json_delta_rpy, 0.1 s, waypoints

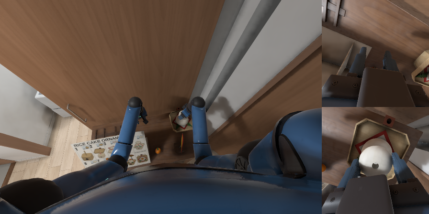R 476 -242 186, 21 14 -97, 53 -85 0, 72. L 480 71 182, 0 0 -100, 30 -95 0, 40. Base. Camera 98 -11 956, 52 -8 -85, -16 -99 0

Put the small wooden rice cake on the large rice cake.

{"right": {"position": {"x": 0.0, "y": 0.0, "z": -30.0}, "rotation": {"roll": 0.1, "pitch": -0.7, "yaw": -0.2}, "grip": 0.72}, "left": {"position": {"x": -0.7, "y": -0.7, "z": 0.6}}, "base": {"forward": -0.4, "left": 0.3, "turn_left": 0.0}}
